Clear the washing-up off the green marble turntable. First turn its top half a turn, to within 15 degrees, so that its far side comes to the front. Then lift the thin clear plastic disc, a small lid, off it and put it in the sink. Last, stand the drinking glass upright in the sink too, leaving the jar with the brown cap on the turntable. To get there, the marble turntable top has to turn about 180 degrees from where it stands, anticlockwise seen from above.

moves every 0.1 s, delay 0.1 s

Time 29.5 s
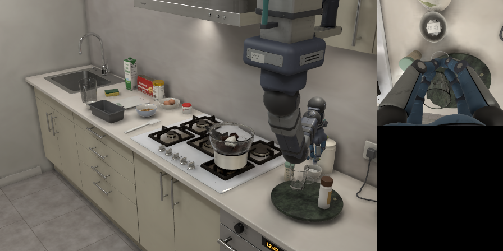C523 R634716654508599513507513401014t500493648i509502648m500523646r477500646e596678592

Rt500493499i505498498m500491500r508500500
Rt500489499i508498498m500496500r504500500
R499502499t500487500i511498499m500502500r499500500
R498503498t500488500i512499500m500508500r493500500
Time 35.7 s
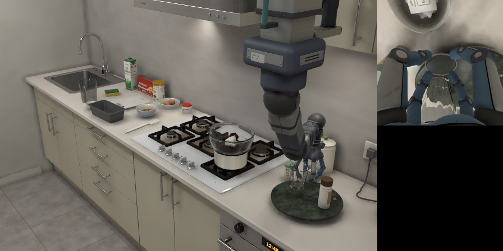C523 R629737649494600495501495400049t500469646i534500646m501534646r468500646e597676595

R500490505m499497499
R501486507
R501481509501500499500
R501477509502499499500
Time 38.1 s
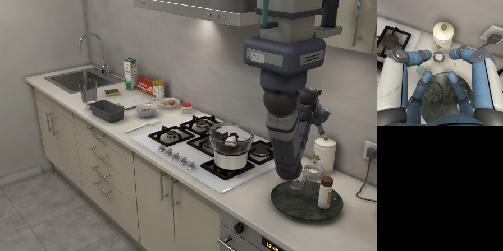C523 R630676649536571561535550421049t500469646i533500646m500534646r467499646e588688579

hold
B499503500
B497508499
B495515499
B493521499
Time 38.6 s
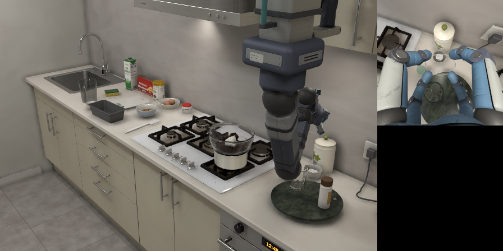C523 R629676650536571561535550421049t500469646i533500646m499534646r467499646e587688580

B491526498
B489532497
B487537497
B486542497
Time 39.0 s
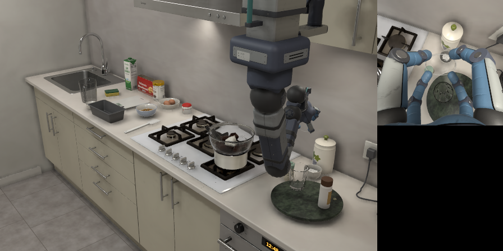C523 R620676655536571561535550421049t500469646i533499646m499534646r467499646e578688586

B484547497
B483551496
B482555496
B481559496
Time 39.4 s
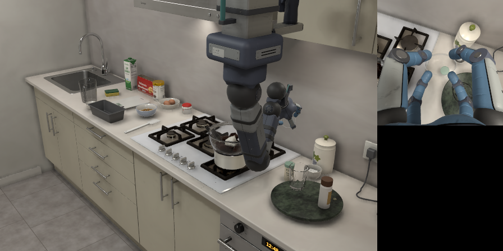C523 R603676666537571560534550420049t500469646i533499646m499534646r467499646e560688597

B479562495
B478564495
B478566495
B478568495
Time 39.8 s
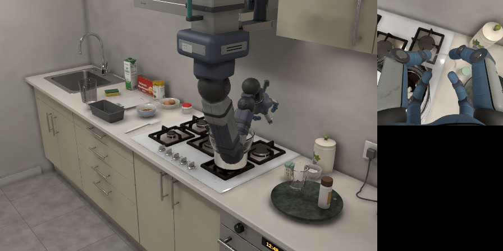C523 R581676681538571560533550420049t500469646i533499646m499534646r467499646e537688612

B477569495
B476569495
B477569495
B477569494
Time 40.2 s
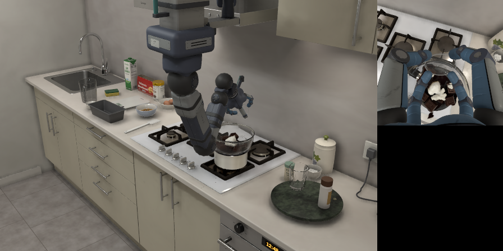C523 R557676698538571559531550419049t500469646i533499646m499534646r467499646e512688630

B477568495
Rt500504499i494498498r505500498 B478567495
B479565495
B479562495
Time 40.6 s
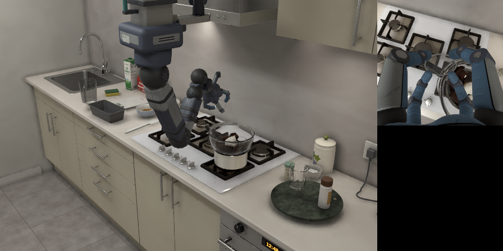C523 R530676717540571558530550419049t500469646i533499646m500534646r467499646e481688652

B480558496
B482555496
B483551496
B484547496
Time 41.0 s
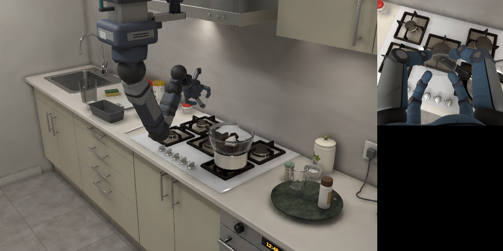C523 R510676732540571558529550418049t500469646i533499645m500534646r467499646e460688667

B486543497
B487538497
Rm500496498 B489532498
B491526498
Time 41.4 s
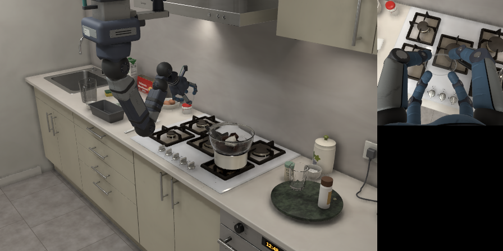C523 R497676742541571558528550418049t500469646i533499645m500534646r467499646e449688676

B493521498
B495515499
B497509500
hold
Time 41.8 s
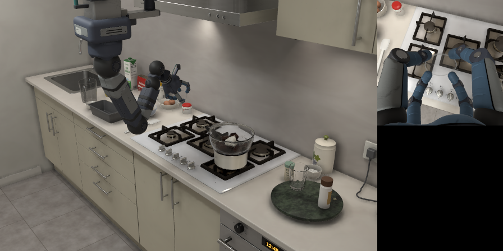C523 R489676747541571557528550418049t500469646i532498645m500534645r467499646e441688682

Ri495500499 B500502500
B500505499
B500509499
B500513499
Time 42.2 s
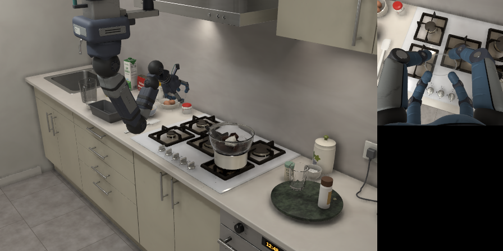C523 R488676748541571557528550418050t500469646i533499646m500535645r467499646e440688683

B500517499
B499520499
B499523499
B500527499
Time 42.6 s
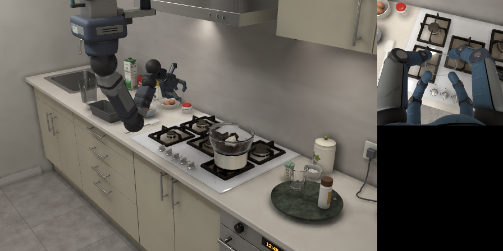C523 R485676754541571557527550418050t500469646i533499646m500535645r467499646e436688688

B500530499
B500533499
B499536498
B499540498
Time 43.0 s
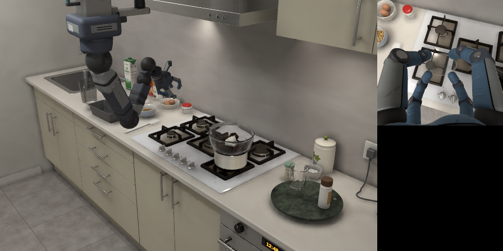C523 R478676764542571557527550418050t500469646i533499646m500535645r467499646e429688699

B500543498
B500546498
B500548497
B499551497
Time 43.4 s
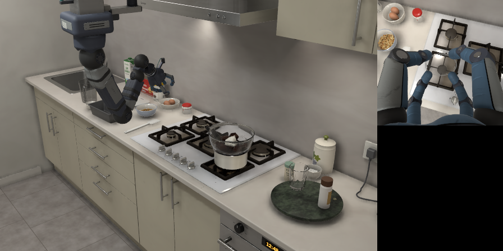C523 R467676781542571557527550418050t500469646i533499646m500535645r467499646e416688718

B499554497
B499556498
B500558497
B500561497
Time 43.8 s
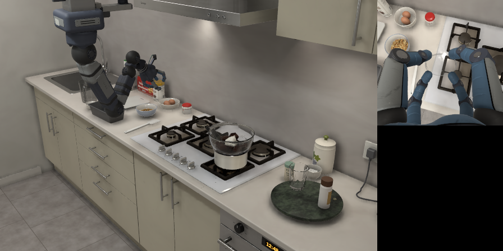C523 R456676798542571557526550418050t500469646i533499646m500535645r467499646e407688733

Ri495501499m500495499 B499563497
B499565497
B499567497
B500568497
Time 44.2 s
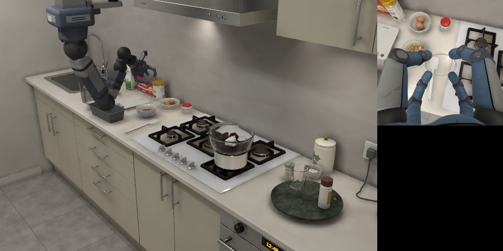C523 R442676820543571556525550417049t500469646i533499646m500535646r467499646e392688756

B500570496
B499571496
B499573496
B499574497
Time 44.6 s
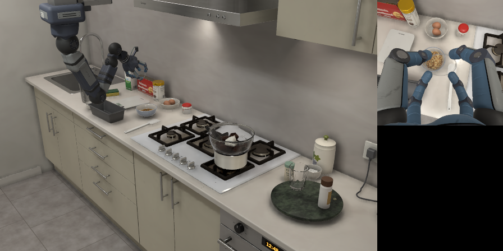C523 R425676848544571556524550417049t500469646i533499646m499535646r467499646e372688788

B500575497
B499575496
B499575496
Rt500503499r506501498 B499576496
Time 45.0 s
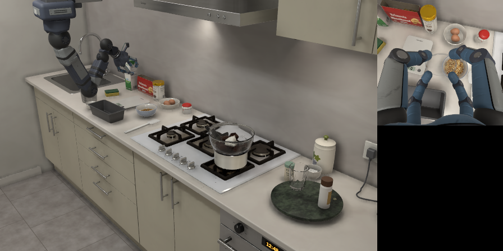C523 R411676872544571555523550417049t500469646i533499646m499535646r467499646e359688809

B500577496
B500577496
Ri494501498 B499576497
B499576497
